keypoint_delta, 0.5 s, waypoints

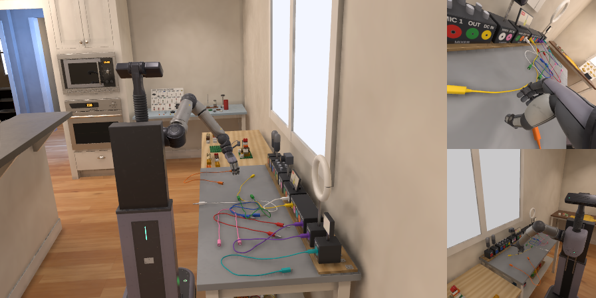R 44 720 1916, 18 98 4, 24 0 -97, 39, tips 13 13 105, 18 65 105, 3 65 105, -11 65 102. Base. Camera 1582, -1 29 96, 100 4 0

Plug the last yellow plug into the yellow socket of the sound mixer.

R592499523453500508522500541t500500499i500501500m500500500r500500500 B500500500
